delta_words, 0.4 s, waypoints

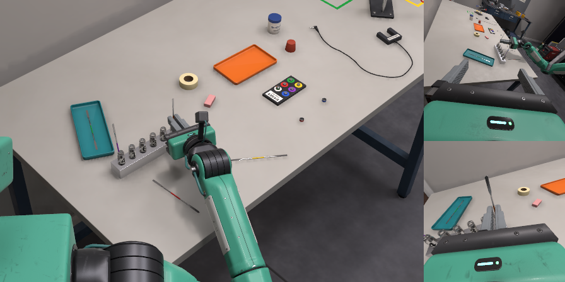R -54 1188 1255, -43 18 89, 90 -3 44, 6. L -524 1049 1146, 90 27 34, 39 -17 -91, 110. Camera 1275, 2 71 71, 100 -3 0

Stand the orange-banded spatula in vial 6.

R right 1 up 1 tipaway 0 close 6 L right 0 tipaway 0
